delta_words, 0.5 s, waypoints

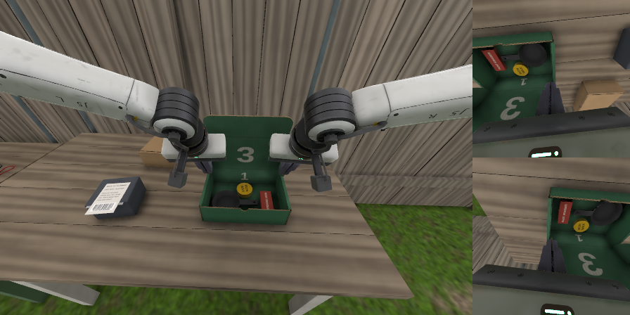R 143 320 343, 4 87 49, -99 -2 11, 2. L -87 323 352, 0 87 49, -100 2 -2, 2. Base. Camera 473, 0 62 78, 100 0 0

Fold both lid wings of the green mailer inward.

R left 16 down 25 near 12 tipaway 16 ccw 1 tipright 1 close 2 L left 15 down 24 near 16 tipaway 16 ccw 1 close 2 B500500500
